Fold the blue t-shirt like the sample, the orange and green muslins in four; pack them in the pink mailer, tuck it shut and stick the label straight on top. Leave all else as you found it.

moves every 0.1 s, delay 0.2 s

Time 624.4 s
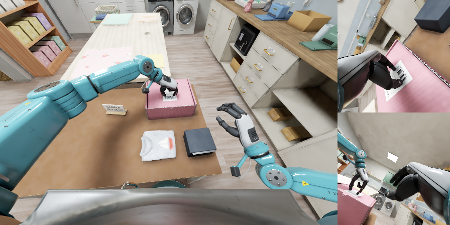C554 R549589312458541581496410544026t515526625i521567625m504567626e633562240 L501613361498598520400500490020t515477624i515428626m506457574e426561303 E500554

L498505504i500503500
L497505507i500502500
L497505509t501494499i501506499m500500499
L497505509t501490498i501510498m500500497
L497504508
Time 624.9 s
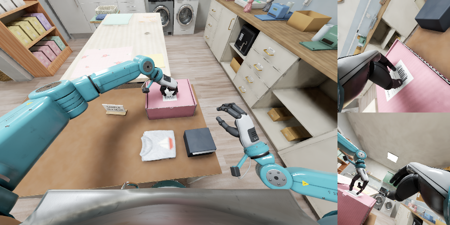C554 R549589312458541581496410544026t515526625i521567625m504567626e633562240 L501613363498598521400500491018t515476624i515430625m506457574e428561304 E500554

L497504508t500495499i500505499m500500497
L497503508t500501500i500500501m500500497
L498503508t499502501m500500497
L498503509t499503501i499497501m500500497
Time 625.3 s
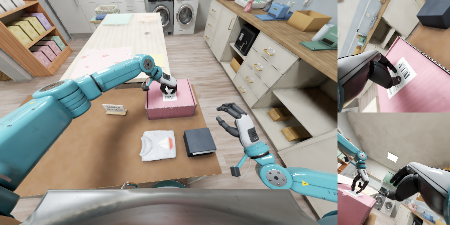C554 R549589312458541581496410544026t515526625i521567625m504567626e633562240 L501613365498598520400500491004t516467622i516439623m506457571e430561304 E500554

L498504509t499508502i498490502m500499503
L497504509i498488502
L498504509t499509502i498487502
L498504509t500507501i499489501m500500502
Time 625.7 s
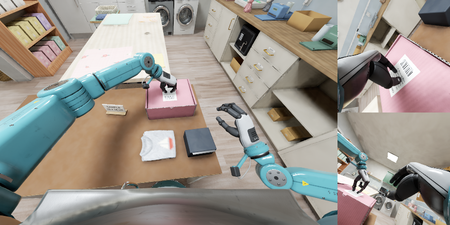C554 R549589312458541581496410544026t515526625i521567625m504567626e633562240 L500613368497598520400499490009t516470623i516437624m507456570e433560305 E500554

L498504508t499506501i499491501m500500502
L498504508t499504500
L498504508t499503500m500501501
L498504509i500498500
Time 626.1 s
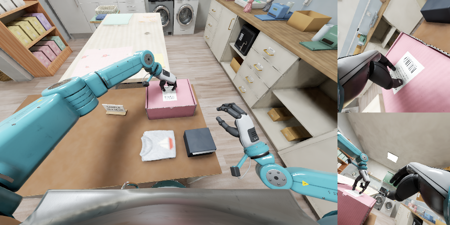C554 R549589312458541581496410544026t515526625i521567625m504567626e633562240 L500613372497598520400499490023t515478625i515426626m507456573e436560305 E500554

L498504509500499500500i499500500
L498504508t500498500i500502500
L498504508t500497500i500503500
L498504508i501503500
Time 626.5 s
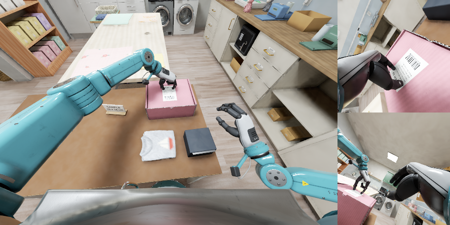C554 R549589312458541581496410544026t515526625i521567625m504567626e633562240 L500613374498598520401500490024t516480625i514425626m507457574e440559306 E500554

L498504508t499497500i501504500
L498504509t498497499
L498504508i500503499
L498504505i500503499
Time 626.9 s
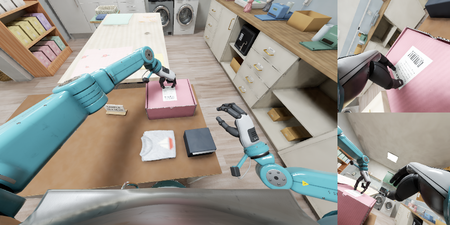C554 R549589312458541581496410544026t515526625i521567625m504567626e633562240 L499613378498598520401500490019t516476625i515429626m507457574e445557306 E500554

Lt500501500
hold
L498504501
L498505501t501502501
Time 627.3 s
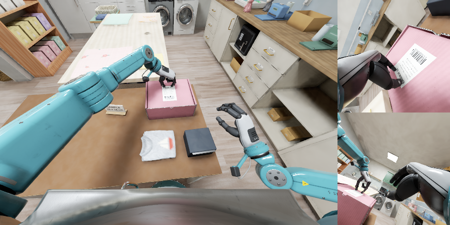C554 R549589312458541581496410544026t515526625i521567625m504567626e633562240 L499613379498598520401500490017t515475624i515430625m507457574e447557306 E500554

Li499501501
hold
L498505501
hold
Lt501503500i500499500
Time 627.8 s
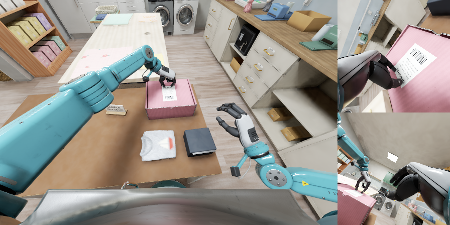C554 R549589312458541581496410544026t515526625i521567625m504567626e633562240 L499613379498598521401500490016t515475624i515432626m507457574e448556306 E500554

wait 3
Lt500502501i499498500
hold
Rt500495500i500506501m500505500 L498503500t500508501i500492500
Rt500489500i500511501m500511500 L498498500t500515500i500485500
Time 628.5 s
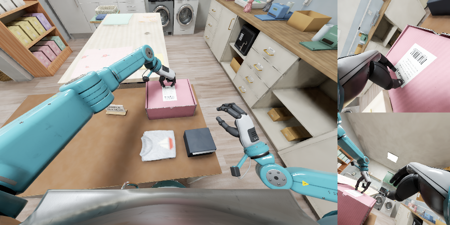C554 R549589312458541581496410544027t515526625i521567625m504568626e633562240 L499613379498598521401500490017t515476624i515430625m507457574e448556306 E500554

Rt500484500i500516500m500516499 L499494500t500524499i500478499
Rt500482500i500517500m500518500 L500489499t500522499i500480499
R501500499t500481500i500518500m500518500 L500488499t500516499i501484499
Rt500481500i500518500m500518500 L499488499t500513499i501489500
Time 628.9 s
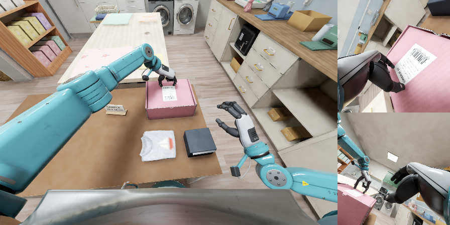C554 R549589312458541581496410544057t515511625i521583626m504583625e633562240 L499610379497598520401499490049t515497624i515410625m507457574e446556306 E500554

R501500499t500482498i500517498m500518499 L500488499t500511499i501489499
R502500499 L499488497i500493499
R502500498 L496488495
L494488493501499500500
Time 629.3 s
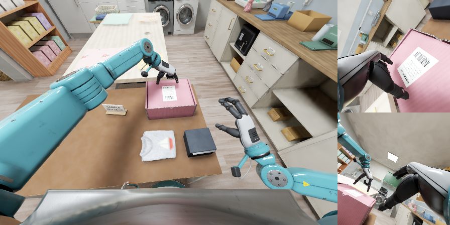C554 R550589311458541581496410544096t515490624i522604625m504605625e633561240 L499605378497598520401499490071t515512623i516395624m507457574e443554306 E500554

R501501499 L491487491501497499500
R502501499 L489487488501496499500
R502500498 L486487486501496499500
R502500498 L485488484502496499500
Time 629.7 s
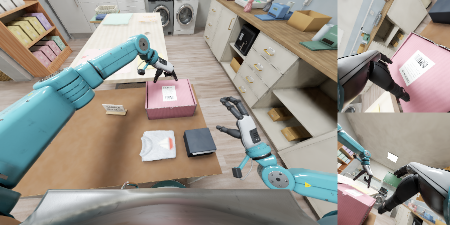C554 R550589311458541581496410544096t515488623i522606624m504607625e633561239 L495599374497598522401500486072t515512623i515394624m507457574e431554306 E500554

R502500498 L484488483502496499500e465496492
L483489482501495499500
R502500499 L483489481501495499500
R502500499 L482491481502495499500
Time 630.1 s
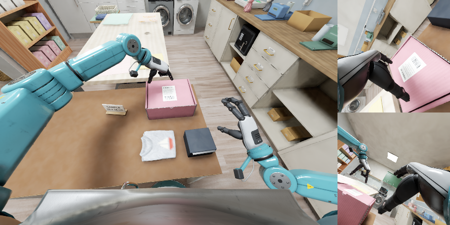C554 R551589310458541581496410544096t515488623i522606624m504607625e634560239 L488594366497597525402502478072t515512623i515394624m507457574e416553302 E500554

R502500498 L482493481502495498500
R501500498 L482494481502494498500
R501500499 L482494481502494498500
R502500499 L481495480502494498500
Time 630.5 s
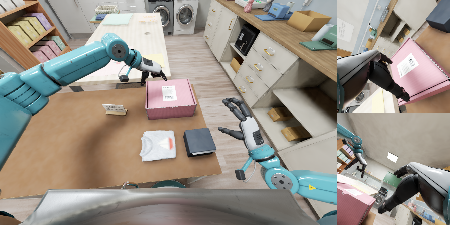C554 R552589309458542581496410544096t515488623i522606624m504607625e634559239 L481591359497596528404505472072t515512623i515394624m507457574e404553297 E500554

R502500499 L479495479502493498500
R502500499 L478495477502492498500
R501500499 L477495476503492498500
R501500499 L476496475503491497500
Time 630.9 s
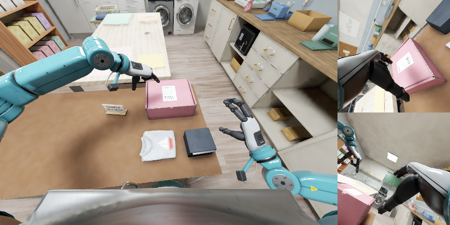C554 R553589309458541581496410544096t515488623i522606624m504607625e634558238 L472588350497595531408509462072t515512623i515394624m507457574e392553288 E500554

R501500499 L476497475503491497500
R501500499 L475498474503491497500e474495469
L474498473503490497500
L472499471503490497500
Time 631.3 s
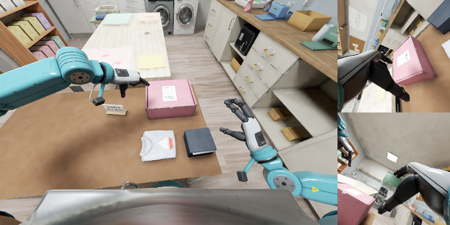C554 R553589308458542581496410544096t515488623i522606624m504607625e635557238 L461587338496593536415516449072t515512623i515394624m507457574e380552276 E500554

L479499477503492497500
L490499489
hold
L500501501
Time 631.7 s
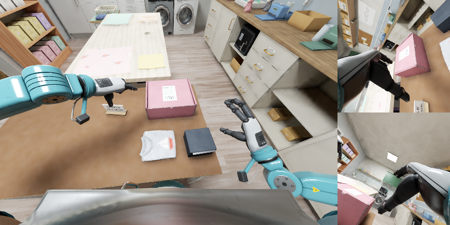C554 R553589308458541581496410544096t515488623i522606624m504607625e635557238 L454586331496592539421521442072t515512623i515394624m507457574e373550264 E500554

hold
R500500499
hold
hold
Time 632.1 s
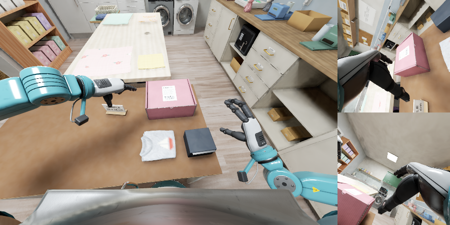C554 R553589308458541581496410544096t515488623i522606624m504607625e635557238 L454586331496592539421521443072t515512623i515394624m507457574e373550264 E500554

hold
hold
hold
hold
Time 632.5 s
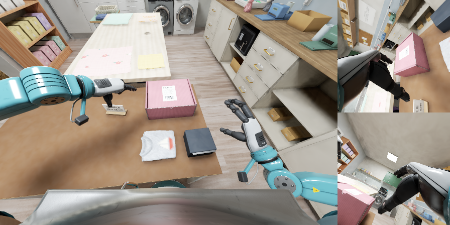C554 R553589308458542581496410544096t515488623i522606624m504607625e635557238 L454586331496592539421521443072t515512623i515394624m507457574e373550264 E500554

hold
hold
hold
hold
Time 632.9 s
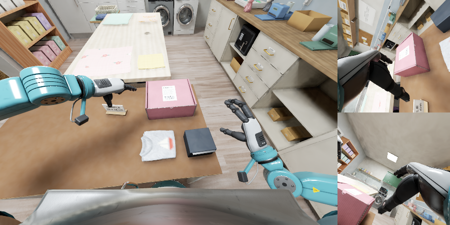C554 R553589308458542581496410544096t515488623i522606624m504607625e635557238 L454586331496592539421521443072t515512623i515394624m507457574e373550264 E500554

done
